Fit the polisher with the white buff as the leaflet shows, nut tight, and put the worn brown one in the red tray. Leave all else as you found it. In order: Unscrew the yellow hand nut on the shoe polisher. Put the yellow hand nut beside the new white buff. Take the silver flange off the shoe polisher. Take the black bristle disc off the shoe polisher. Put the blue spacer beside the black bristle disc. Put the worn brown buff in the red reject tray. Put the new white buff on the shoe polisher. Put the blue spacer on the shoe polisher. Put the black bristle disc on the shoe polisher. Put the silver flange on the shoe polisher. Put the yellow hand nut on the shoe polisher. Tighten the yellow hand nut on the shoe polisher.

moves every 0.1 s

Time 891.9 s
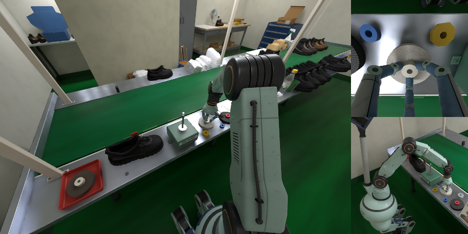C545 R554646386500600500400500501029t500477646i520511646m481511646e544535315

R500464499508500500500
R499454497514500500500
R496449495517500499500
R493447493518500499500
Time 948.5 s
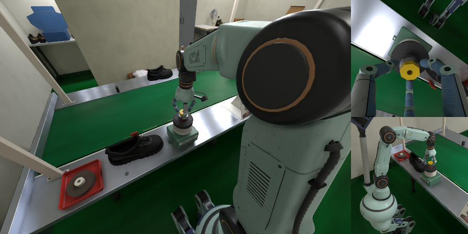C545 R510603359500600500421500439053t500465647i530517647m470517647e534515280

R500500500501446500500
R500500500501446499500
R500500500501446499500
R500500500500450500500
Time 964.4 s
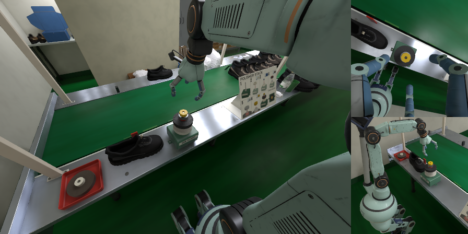C545 R511570356490595529592498540095t500444646i548527646m452528646e542510253

R504475490517500506500
R503511492517500506500
R502528494517500506500
R501526496517501506500
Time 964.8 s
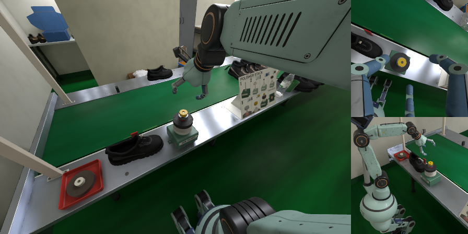C545 R512566353481582554592496539095t500444646i548527646m452528646e547511235

R501516498512501504500
R501507499506500501500
hold
hold
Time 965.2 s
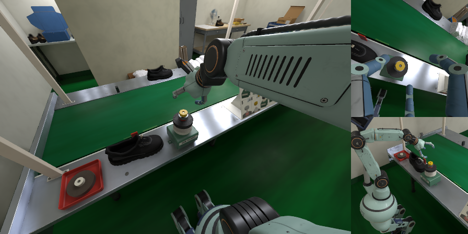C545 R513570352478574564592494538095t500444646i548527646m452528646e548512230

hold
hold
hold
hold
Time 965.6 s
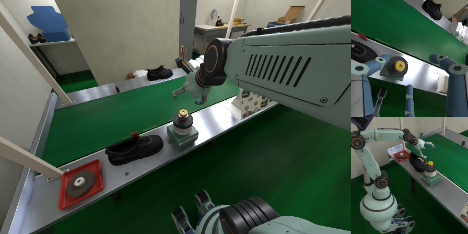C545 R513570352478574564592494538095t500444646i548527646m452528646e548512230

hold
hold
hold
hold
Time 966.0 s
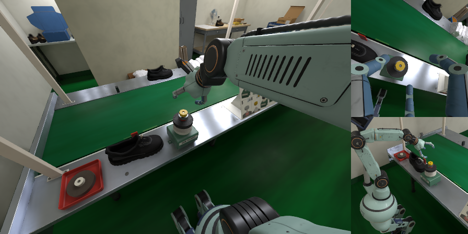C545 R513570352478574564592494538095t500444646i548527646m452528646e548512230

done
